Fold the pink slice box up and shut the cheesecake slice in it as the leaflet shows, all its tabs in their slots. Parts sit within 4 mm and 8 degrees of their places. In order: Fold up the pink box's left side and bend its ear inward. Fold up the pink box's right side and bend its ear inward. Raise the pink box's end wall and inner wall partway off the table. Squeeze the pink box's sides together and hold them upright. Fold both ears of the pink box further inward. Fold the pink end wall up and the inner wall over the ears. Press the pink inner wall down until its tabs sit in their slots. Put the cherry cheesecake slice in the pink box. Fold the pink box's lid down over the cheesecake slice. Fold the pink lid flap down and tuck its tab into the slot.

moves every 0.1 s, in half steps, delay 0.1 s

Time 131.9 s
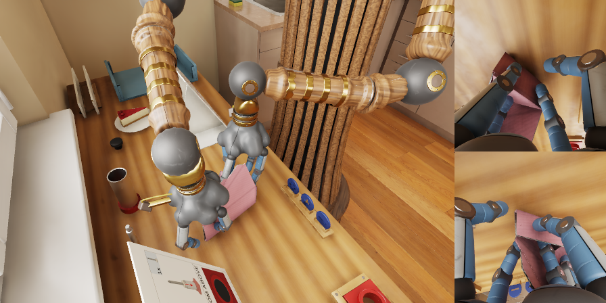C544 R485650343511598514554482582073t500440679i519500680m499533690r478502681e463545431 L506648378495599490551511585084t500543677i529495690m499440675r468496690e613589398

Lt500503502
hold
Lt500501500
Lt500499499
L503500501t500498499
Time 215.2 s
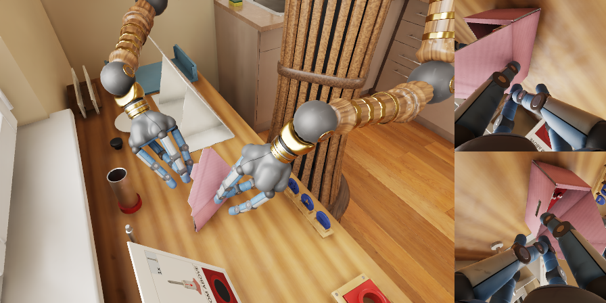C544 R463639374547578458557437447000t500527661i532505689m499536691r472503689e435563505 L501643357442581500575554538000t500473661i532495690m499465690r468497689e631597410

R489502514505478511500t500501499
R496498509t500502498m500496499 Lm500502500
R502498504 Lm500504499
Rm500497499
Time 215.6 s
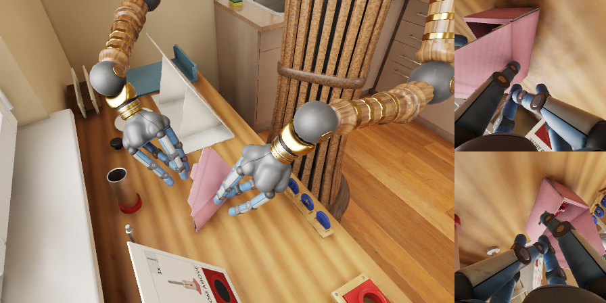C544 R460640377547582466567443453000t500528661i532505689m499536690r472503689e433561503 L501643356442581500575554538000t500473661i532495690m499463691r468497689e631597410

hold
R514496488499508498500m500498499
R532492466496520496500t500501498m500499500e511514495 Lm500502499
R544494462490528494500e518526504
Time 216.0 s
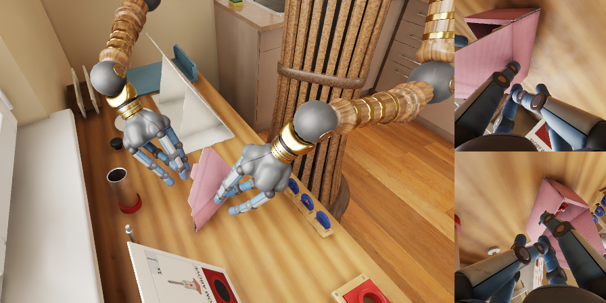C544 R462639375546581464564441450000t500528660i532505689m499536690r472503689e434562503 L501643357442581500575554538000t500473661i532495690m499465690r468497689e631597410

R545502478489530492500t500500499
R541510493492524493500i500501500
R537516497m500497499 Lm500506499
R530520496t500502499
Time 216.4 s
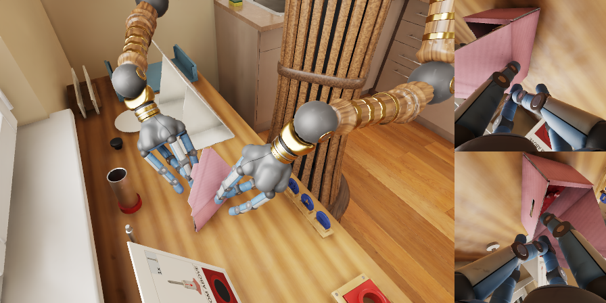C544 R471641369542576451551435443000t500527660i532505689m499536690r472504689e439569507 L501643357442581500575554538000t500472661i532495690m499465689r468497689e631597410

R524526495498500501500m500497500 Lm500502500
R518528495m500498500
R513524498t500501499
R509518500m500495499 Lm500501500
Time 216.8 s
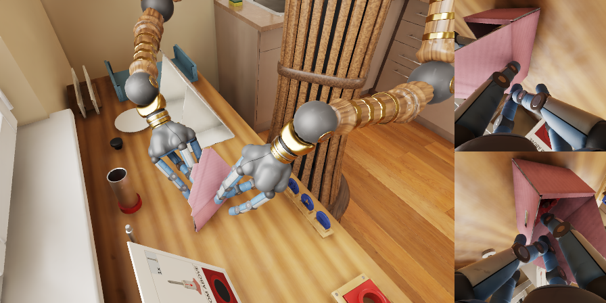C544 R475646368542576451551435443000t500527661i533506689m499536691r472504689e442572505 L501643356442581500575554538000t500473661i532495690m499465690r468497689e631597409

R507512501
R502506504t500501499m500496499
R500504504i500497500m500497499 Lm500503499
R496502506t500501499i501496501
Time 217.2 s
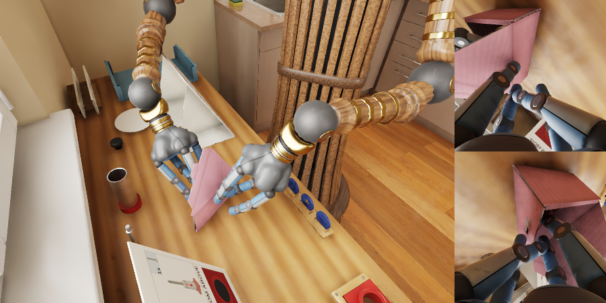C544 R475649368542576450551435444000t500527661i531509689m499535690r472503689e443573506 L501643357442581500575554538000t500473661i532495690m499464690r468497689e631597409

R496500509i501495501
R496500509i501494501
R496500509i501493500m500498500
R497500508t500499501i503493501
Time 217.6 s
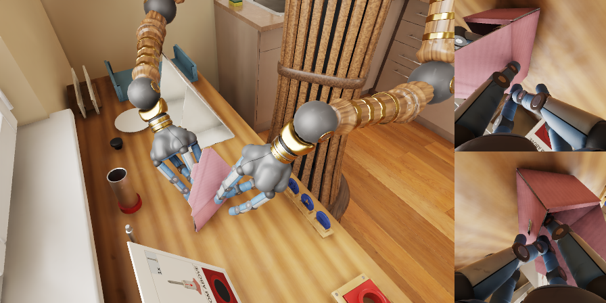C544 R474649369542576450551435444000t500527661i532508690m499535690r472504689e443573507 L501643357442581500575554538000t500473661i532495690m499465690r468497689e631597409

Ri503493501
R500496504t500501499i501493500
R501490502t500501499i501493500m500497499e490490494
R501480502i503494500
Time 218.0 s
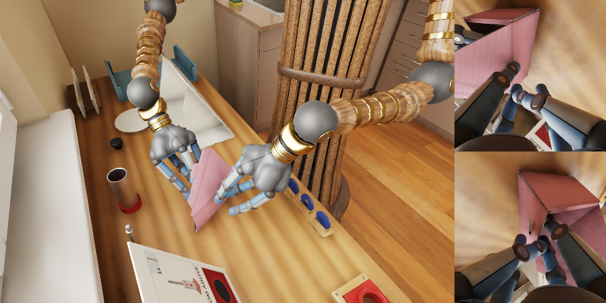C544 R474648370542576450551435443000t500526661i532505690m499536690r472503689e442572508 L501643356442581500575554538000t500473661i532495690m499465690r468497689e631597409

R499472503t500501499i501497500m500497499
R494466505t500502499i500503500m500497500
R484464508t500501500i499505500m500498500
R477466507503496501500t500502499m500496499
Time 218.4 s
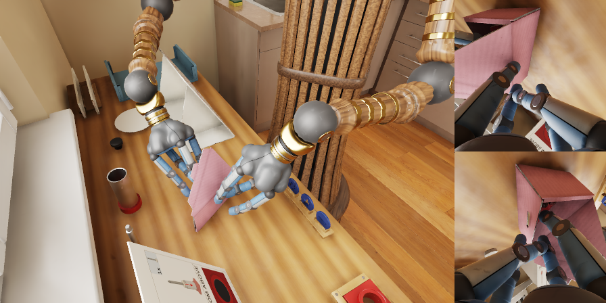C544 R472643371542576450551435444000t500527661i533502690m499536691r473504689e439570509 L501643356442581500575554538000t500473661i532495690m499465690r468497689e631597409

R471472505506488504500i499502500m500497499
R469484514509480509500t500500499m500497499
R467502532512472510500
R475508535511476508500t500502498
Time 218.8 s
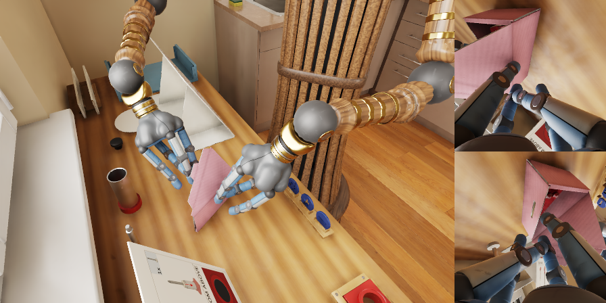C544 R465639374543580459560440446000t500527661i533505690m499536690r473504689e434563505 L501643356442581500575554538000t500473661i532495690m499465690r468497689e631597409

R490502521506488504500
Rt500505496
Rt500501499m500498500
Rt500501498m500498500
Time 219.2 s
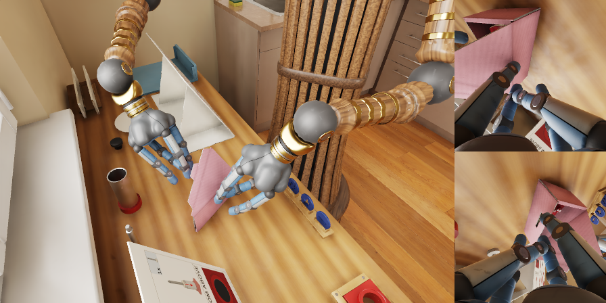C544 R463640378545583466565444449000t500528660i532505690m499536690r473504689e433561505 L501643357442581500575554538000t500473661i532495690m499465690r468497689e631597410

R510496488497506499500e503502492
R520490468490518494500t500500499m500496499e512514496
R533494463487524491500t500505495
R543506478489524492500t500503498
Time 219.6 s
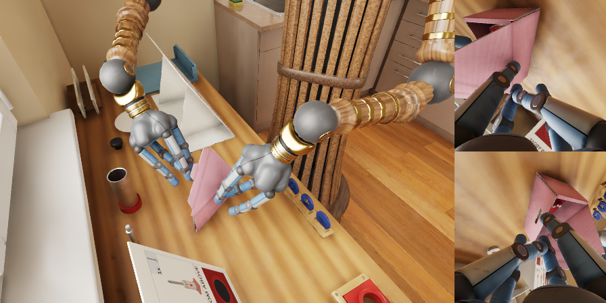C544 R465639373544580459559440447000t500527661i532505690m499535690r473504689e435564505 L501643356442581500575554538000t500473661i532495690m499465690r468497689e631597410

R544520489493518495500t500503498
R537528493495510498500
R527532495t500500499
R514532497m500498499
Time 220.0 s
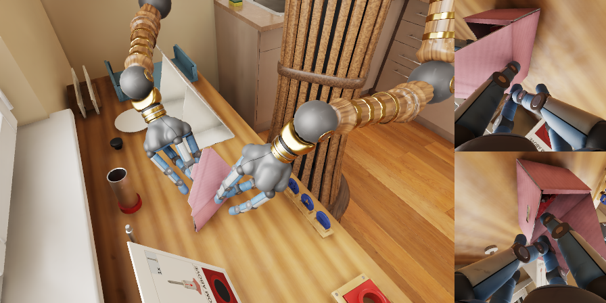C544 R473644370542576451551435444000t500528660i532505690m499536690r473504689e441571507 L501643357442581500575554538000t500473661i532495690m499465690r468497689e631597410

R506526499500500500500t500502498
R503518501
R504508500t500503498m500501500
R506504499m500497500
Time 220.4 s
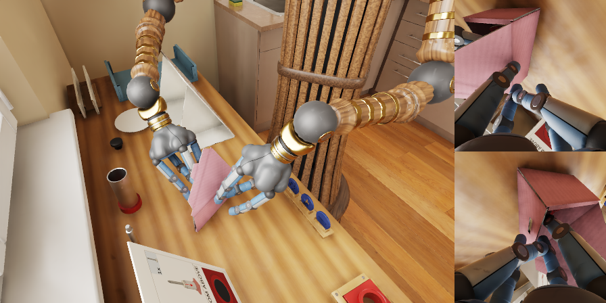C544 R474649370542576450551435444000t500528660i532509689m499535690r473503689e442573507 L501643357442581500575554538000t500473661i532495690m499465690r468497689e631597410

R507502496i501496500
R506502495t500501499i501495500
R505500493t500501499i501495500m500498500
R506500495t500501499i501495500m500497499
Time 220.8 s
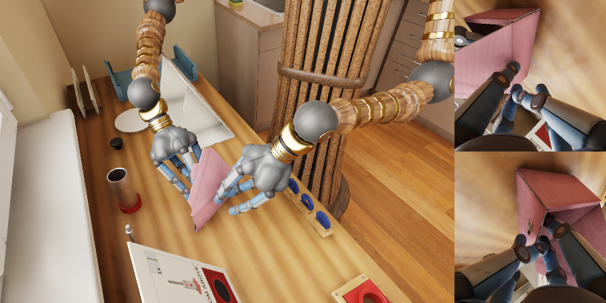C544 R475649369542576451551435444000t500528660i531507689m499536690r473503689e442573505 L501643357442581500575554538000t500473661i532495690m499465690r468497689e631597409

R507500496t500501499i501495500m500496499
Ri500495500
R502496499i501496501m500498500
R500490500
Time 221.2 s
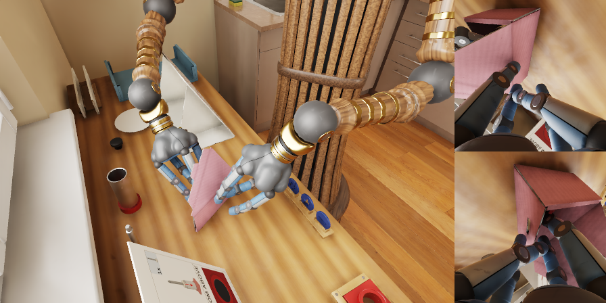C544 R475649368542576451551435444000t500528660i531505689m499536690r473503689e443573505 L501643357442581500575554538000t500473661i532495690m499465690r468497689e631597409

R497482504t500500499i499497500m500497499e487488497
R495472507i499500500m500496499
R488464511t500499501i500503500
R479462513m500498500
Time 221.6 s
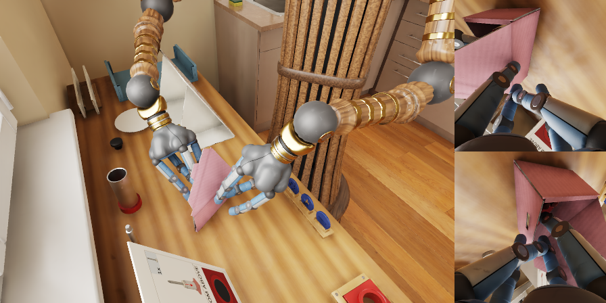C544 R474645368542576451551435444000t500527660i532503690m499535690r473504689e440570507 L501643356442581500575554538000t500473661i532495690m499465690r468497689e631597409

R473466513503496501500
R471474513506488504500m500497499
R468486521508480507500t500501499m500496499
R469502536512472510500
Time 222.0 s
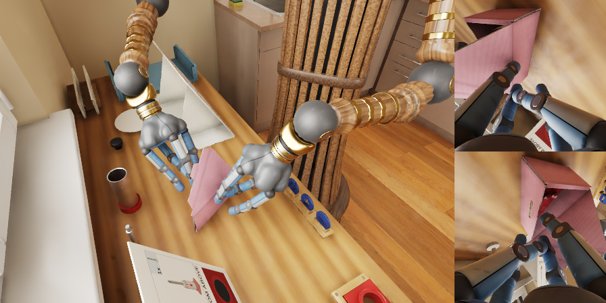C544 R467639372543578455556438445000t500526661i532505690m499535690r473504689e435564506 L501643357442581500575554538000t500473661i532495690m499465690r468497689e631597409

R474506538512476510500
R490502521506488504500t500501499
hold
hold
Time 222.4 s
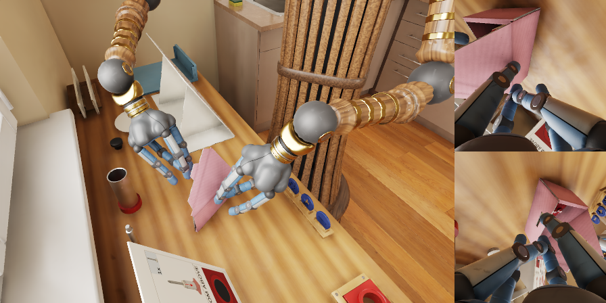C544 R463640378545583466565444449000t500527661i532505690m499535690r473503689e433561505 L501643357442581500575554538000t500473661i532495690m499465690r468497689e631597410

R503498501501500502500
hold
hold
R493514521496492496500e504506507 L505480511500488500500
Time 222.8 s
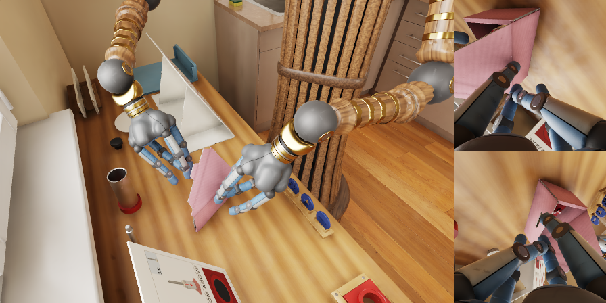C544 R463640378544583466566444449000t500527661i532505690m499535690r473503689e433561504 L501643356442581500575554538000t500473661i532495690m499465690r468497689e631597409

R486528539493484490500 L507462523500476500500
R490538534492482488500 L503454532500470500500
R501546520492482488500 L498456532500470500500
R509548509494484487500 L495460530501472502500e489510523
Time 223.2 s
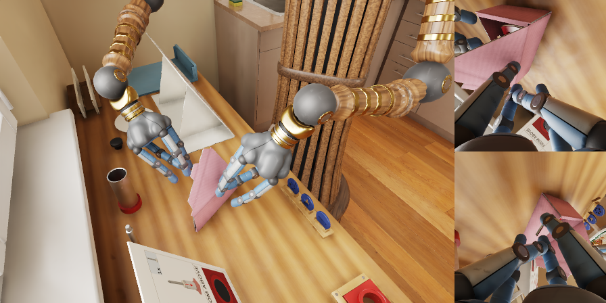C544 R461648384555577468567436461000t500527661i532505690m499535690r473504689e436566507 L501634362443581488566554552000t500473661i532495690m499465690r468497689e630601419

R513544504495486489500 L494466523501476502500
R517532503496490493500 L493480517500486500500
R515518504498494496500 L493492513
R513508503500496500500m500498499 L496498509
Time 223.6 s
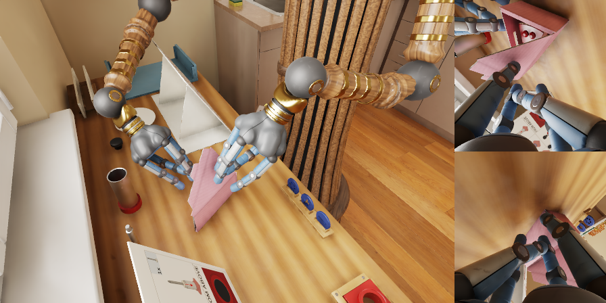C544 R464655385562572470565431468000t500527661i532505690m499535690r473504689e440571503 L499630365445581482560554560000t500473661i532495690m499465690r468497689e628602421

R510500502 L496500506
L496504509
Rm501500500 L492506511i500499500
Rm501501501 L488510513
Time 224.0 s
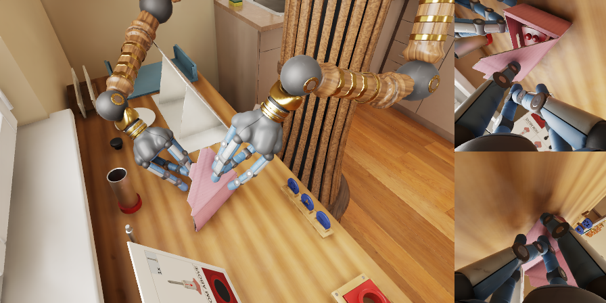C544 R465656385562572471565431469000t500527661i532505690m498534689r473504689e441571503 L497630367445581482560554559000t500473661i532495690m499465690r468497689e628602421

L488512511
Rm501499500 L489514510i501500499
Rm501495499 L492516511
L494516510i504500500
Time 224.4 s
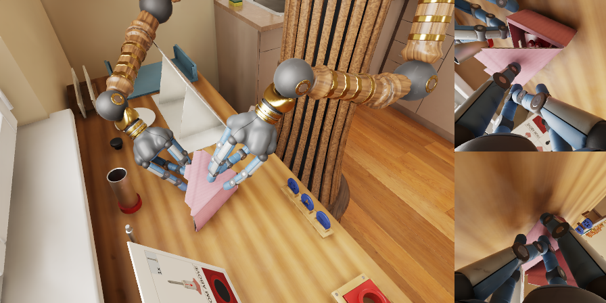C544 R465656385562572471565431469000t500527661i532505690m499535690r473504689e440571503 L494633369445581482560554559000t500473661i530494689m499465690r468497689e626602421

Rm501494499 L495516507i502501500
L496514506i500501500
L496510506i500502500
Rt500500499m501494498 L498508505
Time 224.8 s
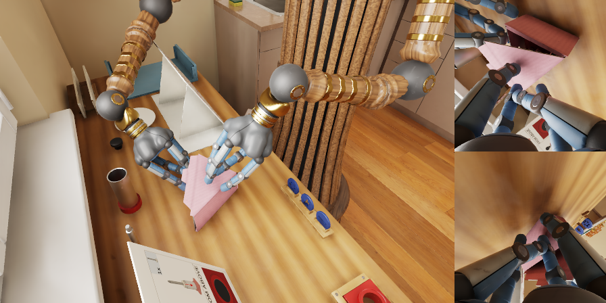C544 R465656385562572471565431469000t500526661i532505690m499534690r473504689e440571503 L493637370444581482560554559000t500473661i530494688m499465690r468497689e626603422

L501506502i501502501
Rt500501499m500498499 L501504502
Li501502501
Li504502501
